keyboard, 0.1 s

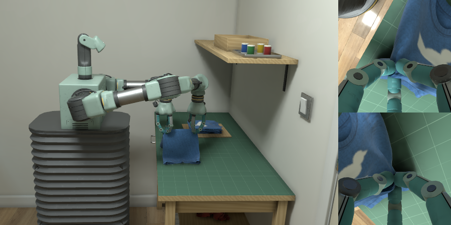R 146 543 1572, -1 100 0, 58 1 -81, 3, tips 0 -10 146, 5 4 147, -10 6 146. L -4 544 1558, 1 100 0, 41 -1 91, 3, tips 0 10 145, 4 -3 147, -11 -7 145. Base. Camera 672, 1 28 96, 100 -3 0

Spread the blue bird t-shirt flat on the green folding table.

R> a2 r8 z27 L> a1 r8 z22
